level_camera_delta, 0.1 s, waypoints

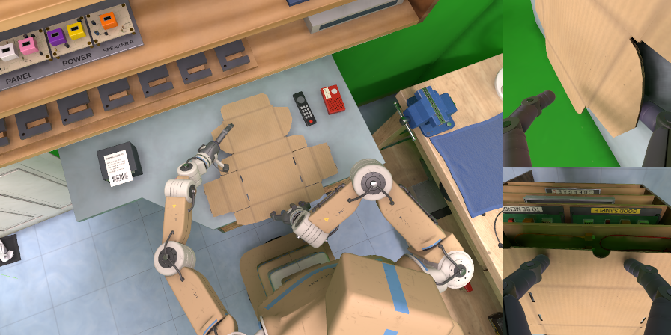R 138 1194 152, -12 94 32, -94 0 -34, 85, tips 0 -52 146, 0 50 146. L -81 1150 413, 44 49 75, -38 86 -33, 75, tips 0 47 146, 0 -45 147. Base. Camera 2087, 1 97 25, 100 -1 0

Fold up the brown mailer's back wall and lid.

R500490500501500500501t500500500i500501500 L520502506500500500478t500490499i500516498 B500499500
